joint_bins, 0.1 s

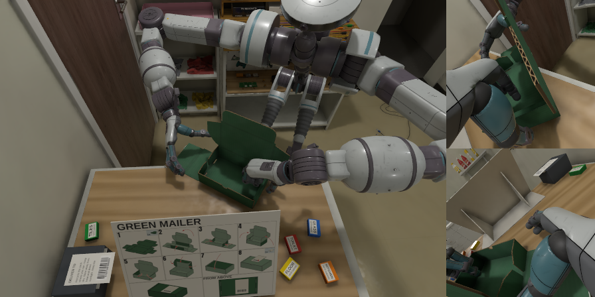R joints 72 89 -47 130 102 -11 59, 628 -228 79, 7 93 -37, 99 -11 -9, 119, tips 21 -33 141, 30 149 140, 6 149 142. L joints 140 45 -101 112 116 -51 -31, 649 13 57, -2 -2 -100, 1 100 -2, 39, tips 21 -17 153, 21 -99 155, 8 -54 93. Torso joints 240. Base. Camera 1091 73 818, -56 -24 -79, -40 91 1

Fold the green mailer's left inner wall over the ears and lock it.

132 132 124 127 164 131 90 255 128 128 128 128 128 128 128 128 128 129 127 127 129 127 127 130 95 128 131 128 128 126 128 128 128 128 128 128 128 128
